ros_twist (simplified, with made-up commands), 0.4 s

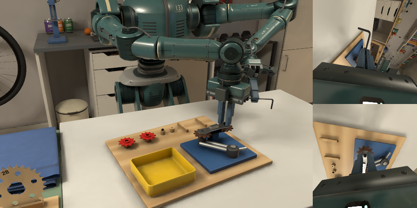R 556 30 888, -1 0 -100, 86 50 -1, 13. L 515 160 926, 80 -35 -49, 45 -19 87, 3. Base. Camera 1187 -393 1271, -87 29 -41, 32 95 -1

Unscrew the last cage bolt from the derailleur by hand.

right_twist: {linear: {x: 0.002, y: 0.001, z: 0.000}, angular: {x: -0.01, y: -0.01, z: -2.25}}
right_gripper: {position: 0.013}
left_twist: {linear: {x: 0.000, y: 0.000, z: 0.000}, angular: {x: 0.00, y: 0.00, z: 0.00}}
left_gripper: {position: 0.000}
cmd_vel: {linear: {x: 0.000, y: 0.000}, angular: {z: 0.000}}
